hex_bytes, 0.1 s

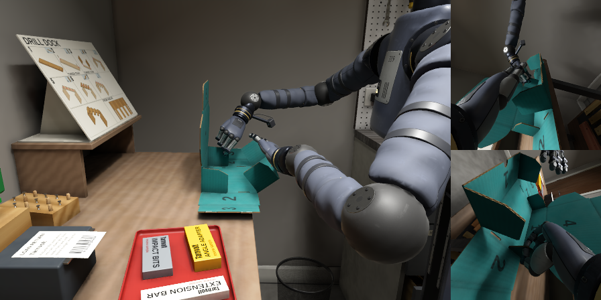R -8 316 1066, -51 86 1, -11 -6 -99, 0, tips 17 39 106, 19 53 108, 7 45 63, -10 43 56, -22 41 51. L 80 298 852, -59 65 48, -19 47 -86, 30, tips 57 -103 75, 26 -143 97, 4 -153 102, -17 -144 99, -40 -123 85. Base. Camera 339, 0 27 96, 100 0 0

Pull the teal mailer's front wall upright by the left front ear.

800800800800800800FEE8008008008008008008008008008008008008008008007FB8308647F38297CFB1E7F27F77FF800800800800800800800800800800800800800800800
